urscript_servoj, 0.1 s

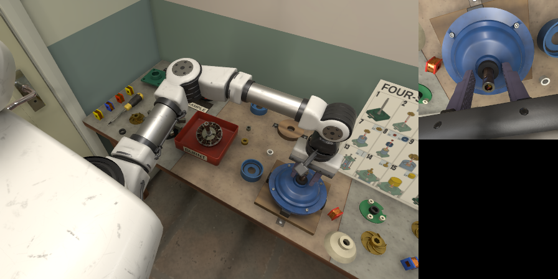R joints -13 101 87 103 78 91 91, 627 -310 915, 0 1 -100, 2 100 1, 42. Torso joints 574. Base. Camera 199 -266 1499, 54 34 -77, 53 -85 -1
servoj([-0.2351, 1.7682, 1.5131, 1.7947, 1.3637, 1.5894, 1.5925])
rq_move(158)
set_torso([0.574])
set_base([0.000, 0.000, 0.0000])

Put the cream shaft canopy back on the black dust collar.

servoj([-0.2269, 1.8137, 1.4612, 1.7628, 1.3088, 1.6365, 1.6020])
rq_move(151)
set_base([0.000, 0.000, 0.0003])
